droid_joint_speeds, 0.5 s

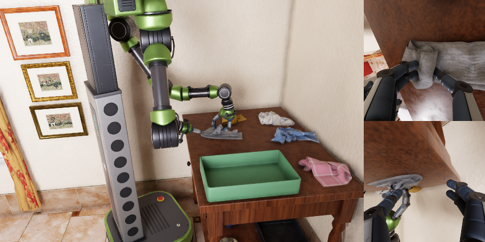R joints -69 -39 117 -66 -77 -17, 319 -64 824, 69 46 -56, -55 83 1, 89, tips 0 -54 146, 12 52 147, -12 53 147. L joints -38 24 71 3 -81 168, 474 -83 802, -28 34 -90, 57 -69 -44, 23, tips 0 21 146, 12 -20 146, -12 -19 147. Torso joints 629. Base. Camera -327 -1252 1542, 39 81 -43, 89 -46 -5

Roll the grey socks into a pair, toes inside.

[0.00, 0.00, 0.00, 0.00, 0.00, 0.00, 0.29, 0.000, 0.000, 0.000, 0.000, 0.000, 0.000, 0.000, 0.000, 0.000, 0.00, -0.04, 0.07, 0.01, 0.05, 0.00, 0.82, 0.000, 0.000, 0.000, 0.000, 0.000, 0.000, 0.000, 0.000, 0.000, 0.000, 0.000, 0.000, 0.000]
